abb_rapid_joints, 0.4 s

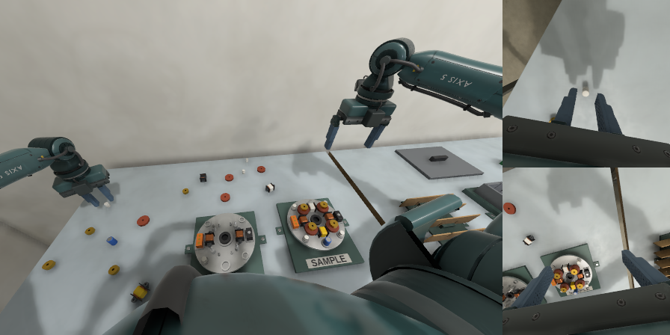R joints 143 81 -131 107 -79 98 -140, 380 -430 1023, 1 1 -100, -29 -96 -1, 110. L joints 85 34 -101 52 -85 77 -150, 600 315 837, 0 0 -100, 20 -98 0, 30. Torso joints 364. Base. Camera 107 -29 1297, 69 -26 -68, -35 -94 0
T_ROB_R: MoveAbsJ [143.0,80.9,-131.2,106.6,-79.4,98.1,-139.7], vmax, fine, tool0;
T_ROB_R: g_MoveTo 110.0;
T_ROB_L: MoveAbsJ [85.2,34.1,-101.1,52.3,-84.7,76.9,-150.3], vmax, fine, tool0;
T_ROB_L: g_MoveTo 30.3;
Set_torso [363.7];
Set_base [0.0,0.0,0.0];

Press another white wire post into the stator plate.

T_ROB_L: MoveAbsJ [83.5,33.4,-101.2,51.1,-85.0,75.3,-150.7], vmax, fine, tool0;
T_ROB_L: g_MoveTo 20.3;
Set_base [-0.1,0.1,0.0];
